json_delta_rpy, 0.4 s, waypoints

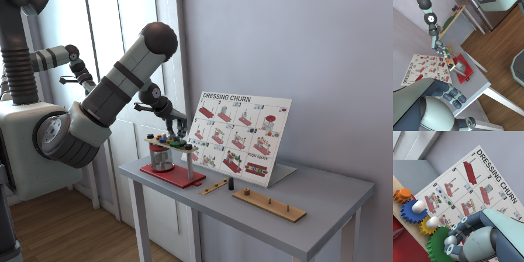R 473 -98 157, 5 0 -100, 100 0 5, 8, tips 12 27 104, 20 49 105, 5 48 104, -9 36 47. L 415 377 228, 1 0 -100, -17 99 -1, 25, tips 13 -20 104, 20 -58 105, 5 -58 105, -8 -34 55. Base. Camera -184 -902 469, 66 70 -27, 72 -69 -7

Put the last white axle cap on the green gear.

{"right": {"position": {"x": 0.1, "y": 0.6, "z": -4.6}, "grip": 0.00, "thumb": {"thumb_x": 1.7, "thumb_y": 8.8, "thumb_z": -3.3}, "index": {"index_x": -1.0, "index_y": -8.0, "index_z": -3.0}, "middle": {"middle_x": 0.0, "middle_y": -1.5, "middle_z": -0.5}, "ring": {"ring_x": 0.5, "ring_y": -0.4, "ring_z": 0.4}}, "left": {"position": {"x": 0.1, "y": 0.0, "z": -0.2}, "thumb": {"thumb_x": -0.8, "thumb_y": -0.1, "thumb_z": 0.0}, "index": {"index_x": 0.0, "index_y": 0.6, "index_z": 0.0}, "ring": {"ring_x": 0.0, "ring_y": 0.4, "ring_z": 0.4}}}
